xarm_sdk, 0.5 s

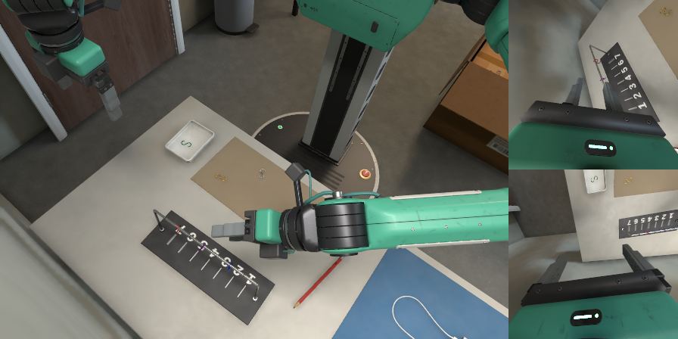R 649 -243 306, 0 0 -100, 0 100 0, 110. L 674 65 178, 32 -76 -57, -47 39 -79, 40. Camera 873 218 798, -46 -26 -85, -56 83 5
right.set_servo_cartesian([649.2, -243.3, 305.9, 180.0, -0.1, 179.9])
right.set_gripper_position(850)
left.set_servo_cartesian([673.5, 65.2, 178.1, -125.7, -13.5, -147.6])
left.set_gripper_position(311)

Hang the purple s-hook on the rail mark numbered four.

right.set_servo_cartesian([649.4, -243.5, 305.7, 180.0, -0.1, 180.0])
left.set_servo_cartesian([667.8, 70.9, 215.0, -125.7, -13.6, -147.6])
